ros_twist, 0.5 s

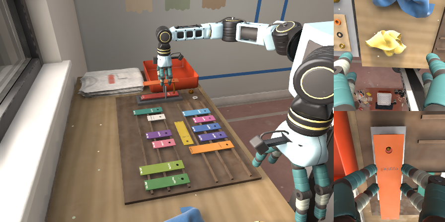R 452 -554 915, 0 0 -100, 4 100 0, 35, tips 19 -26 131, 19 25 131, -19 26 131, -19 -25 131. L 418 259 1072, 0 0 -100, 0 -100 0, 112, tips 19 66 131, 19 -66 131, -19 -66 131, -19 66 131. Base. Camera 704 509 1434, -20 -82 -54, -97 25 -1

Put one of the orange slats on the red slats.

right_twist: {linear: {x: 0.001, y: 0.000, z: -0.088}, angular: {x: 0.00, y: 0.00, z: 0.00}}
right_gripper: {position: 0.021}
right_thumb: {thumb_x: 0.000, thumb_y: 0.000, thumb_z: 0.000}
right_index: {index_x: 0.000, index_y: 0.000, index_z: 0.000}
right_middle: {middle_x: 0.000, middle_y: 0.000, middle_z: 0.000}
right_ring: {ring_x: 0.000, ring_y: 0.000, ring_z: 0.000}
left_twist: {linear: {x: 0.000, y: 0.000, z: 0.000}, angular: {x: 0.00, y: 0.00, z: 0.00}}
left_gripper: {position: 0.112}
left_thumb: {thumb_x: 0.000, thumb_y: 0.000, thumb_z: 0.000}
left_index: {index_x: 0.000, index_y: 0.000, index_z: 0.000}
left_middle: {middle_x: 0.000, middle_y: 0.000, middle_z: 0.000}
left_ring: {ring_x: 0.000, ring_y: 0.000, ring_z: 0.000}
cmd_vel: {linear: {x: 0.000, y: 0.000}, angular: {z: 0.000}}
